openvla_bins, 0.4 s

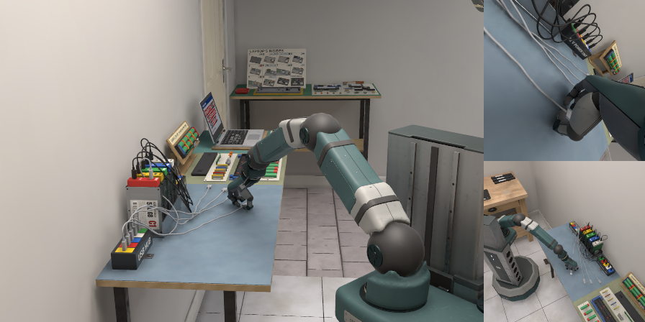R 3 155 1857, 20 88 44, -69 -19 70, 7, tips 18 31 107, 18 62 108, 6 43 74. Base. Camera 681, -2 -96 -29

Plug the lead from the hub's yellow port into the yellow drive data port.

128 128 128 128 128 128 0 128 131 128 129 122 127 128 128 128 128 128 128
